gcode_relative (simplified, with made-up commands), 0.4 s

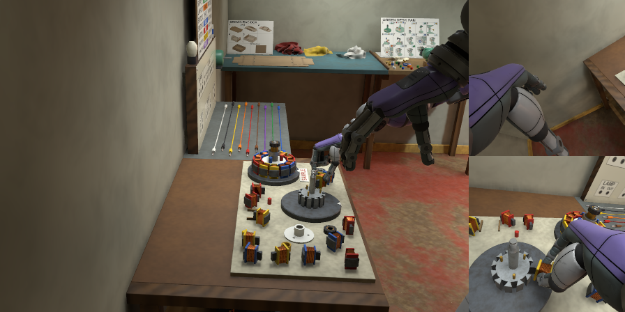R 387 -371 91, 19 29 -94, 83 -56 -1, 7, tips 15 32 124, 15 61 125, 6 45 63, -10 43 56. L 420 242 415, 0 0 -100, -100 0 0, 96, tips 15 12 123, 21 -106 124, 4 -106 125, -13 -107 122. Base. Camera 645 870 684, 0 -92 -39, -100 0 1

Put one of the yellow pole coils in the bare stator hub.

T1 G91 G1 X0.8 Y1.0 Z-2.6 A-0.4 B-0.7 C-0.9 S0.0
